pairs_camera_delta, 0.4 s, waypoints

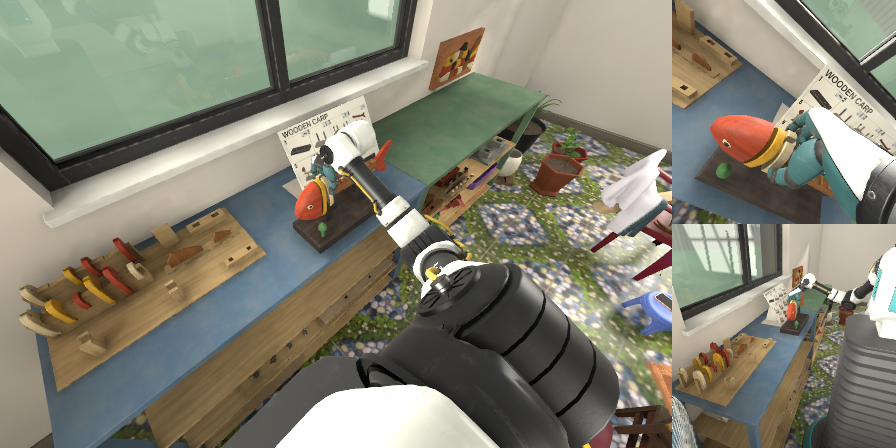R -37 -119 811, -2 67 74, -68 -55 48, 34, tips 15 12 124, 15 77 125, 6 45 63, -10 43 56, -22 42 51. Base. Head -43 49. Camera 740, 0 -65 -76

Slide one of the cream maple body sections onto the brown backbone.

position x=-2 y=+5 z=+5 grip=-15 thumb thumb_x=+0 thumb_y=+13 thumb_z=-1 index index_x=+0 index_y=-12 index_z=-1 middle middle_x=+0 middle_y=+0 middle_z=+0 ring ring_x=+0 ring_y=-1 ring_z=+0 little little_x=+0 little_y=+0 little_z=+0 | base forward=+0 left=+0 turn_left=+0.0
